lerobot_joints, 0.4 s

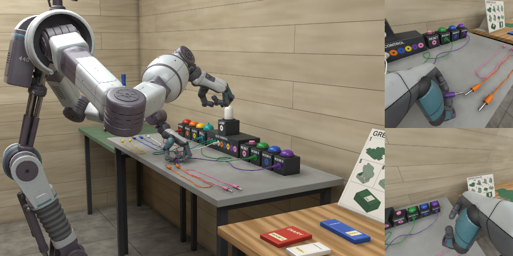R joints 24 65 -9 135 38 -80 93, 584 -340 303, 30 37 -88, 77 -64 0, 10, tips 24 37 133, 26 80 135, 9 54 92. L joints 44 39 -55 104 53 -53 38, 577 18 2, -29 -39 -87, -92 36 15, 9, tips 25 -37 133, 26 -79 135, 8 -54 93. Torso joints 539. Base. Camera -358 -1964 553, 45 88 -17, 89 -46 -1
{"right_j1.pos": 24.4, "right_j2.pos": 65.3, "right_j3.pos": -9.4, "right_j4.pos": 134.8, "right_j5.pos": 38.2, "right_j6.pos": -80.3, "right_j7.pos": 93.2, "right_grip.pos": 9, "right_thumb_x.pos": 24.1, "right_thumb_y.pos": 36.7, "right_thumb_z.pos": 133.1, "right_index_x.pos": 25.9, "right_index_y.pos": 80.1, "right_index_z.pos": 135.1, "right_middle_x.pos": 8.9, "right_middle_y.pos": 54.3, "right_middle_z.pos": 92.3, "left_j1.pos": 43.6, "left_j2.pos": 39.1, "left_j3.pos": -55.4, "left_j4.pos": 104.2, "left_j5.pos": 52.7, "left_j6.pos": -52.7, "left_j7.pos": 38.3, "left_grip.pos": 8, "left_thumb_x.pos": 24.5, "left_thumb_y.pos": -36.6, "left_thumb_z.pos": 133.0, "left_index_x.pos": 26.2, "left_index_y.pos": -78.6, "left_index_z.pos": 134.7, "left_middle_x.pos": 8.0, "left_middle_y.pos": -54.2, "left_middle_z.pos": 92.5, "t1.pos": 539.3, "forward.pos": 0.0, "left.pos": 0.0, "turn_left.pos": 0.0}

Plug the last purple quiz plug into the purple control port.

{"right_j1.pos": 24.5, "right_j2.pos": 65.3, "right_j3.pos": -9.4, "right_j4.pos": 134.8, "right_j5.pos": 38.3, "right_j6.pos": -80.4, "right_j7.pos": 93.2, "right_grip.pos": 8, "right_thumb_x.pos": 24.1, "right_thumb_y.pos": 36.3, "right_thumb_z.pos": 132.9, "right_index_x.pos": 25.3, "right_index_y.pos": 79.7, "right_index_z.pos": 135.0, "right_middle_x.pos": 8.9, "right_middle_y.pos": 54.3, "right_middle_z.pos": 92.4, "left_j1.pos": 43.5, "left_j2.pos": 39.1, "left_j3.pos": -55.4, "left_j4.pos": 104.1, "left_j5.pos": 52.7, "left_j6.pos": -52.8, "left_j7.pos": 38.3, "left_grip.pos": 0, "left_thumb_x.pos": 25.1, "left_thumb_y.pos": -47.0, "left_thumb_z.pos": 129.6, "left_index_x.pos": 27.5, "left_index_y.pos": -69.5, "left_index_z.pos": 131.7, "left_middle_x.pos": 9.1, "left_middle_y.pos": -54.1, "left_middle_z.pos": 88.5, "t1.pos": 538.9, "forward.pos": 0.0, "left.pos": 0.1, "turn_left.pos": 0.0}
